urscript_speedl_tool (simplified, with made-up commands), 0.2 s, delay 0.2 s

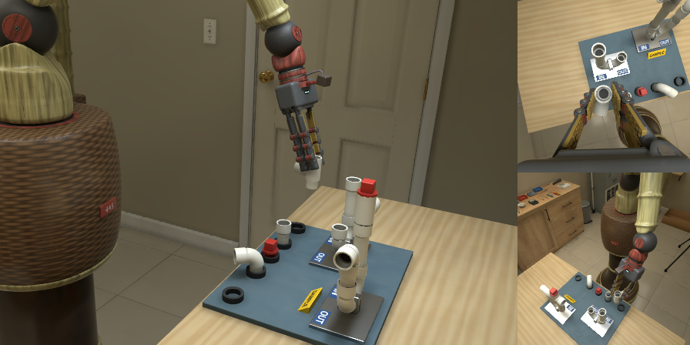R 140 377 1110, 29 93 -23, -61 0 -79, 31. Camera 585, 1 35 94, 100 -4 0

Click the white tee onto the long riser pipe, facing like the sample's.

speedl(in_tool([0.053, -0.004, -0.035, -0.25, -0.01, 0.63]), a=5)
rq_move(255)
